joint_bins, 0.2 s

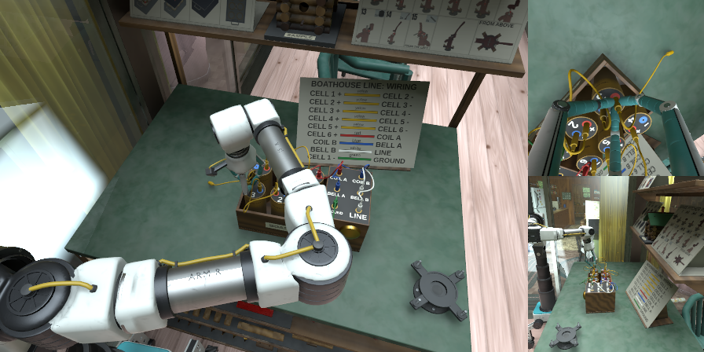R joints 93 75 -95 106 -99 77 -160, 504 -373 183, 22 -3 -97, 95 21 21, 7, tips 0 -9 198, 10 6 199, -8 3 200. Torso joints 460. Base. Camera -84 -555 992, 60 14 -78, 19 -98 -3

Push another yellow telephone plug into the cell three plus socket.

127 128 128 127 128 127 128 0 128 128 128 128 128 128 128 128 128 128 128 128 128
